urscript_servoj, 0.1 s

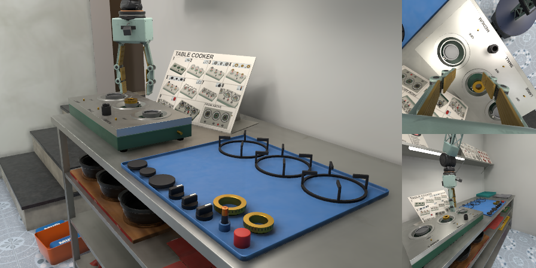R joints -3 38 107 1 35 -40, 769 49 166, 1 1 -100, -68 74 1, 86. Torso joints 148. Base. Camera 191 -1209 427, 54 79 -30, 83 -56 0
servoj([-0.0608, 0.6567, 1.8740, 0.0223, 0.6049, -0.7016])
rq_move(130)
set_torso([0.148])
set_base([0.000, 0.000, 0.0000])

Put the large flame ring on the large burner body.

servoj([0.0127, 0.6495, 1.8910, 0.0105, 0.6004, -0.7481])
set_base([0.000, 0.000, 0.0003])
